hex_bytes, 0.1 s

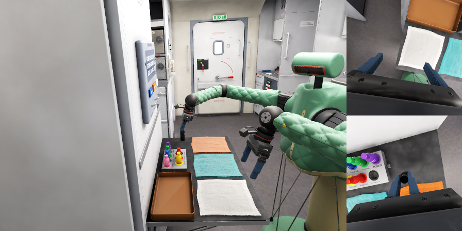R 34 549 1390, -34 94 1, 4 0 100, 20. L 268 459 730, -34 94 1, 2 0 100, 110. Base. Camera 694, -2 31 95, 100 5 0

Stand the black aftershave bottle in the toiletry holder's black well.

825725810800800800DF4800800800800800800000800800800
